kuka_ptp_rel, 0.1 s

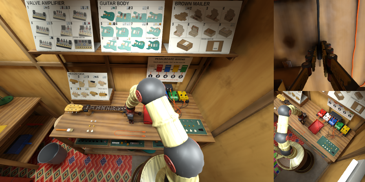R joints -21 21 32 100 0 27 -56, 508 186 19, 0 0 -100, -98 22 0, 12. Torso joints 246. Base. Camera 58 185 900, 70 -8 -71, -11 -99 0

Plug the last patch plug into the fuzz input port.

PTP_REL {A1 0.33, A2 -1.72, A3 -0.58, A4 0.85, A5 0.03, A6 1.36, A7 0.10}
GRIP(0.0)
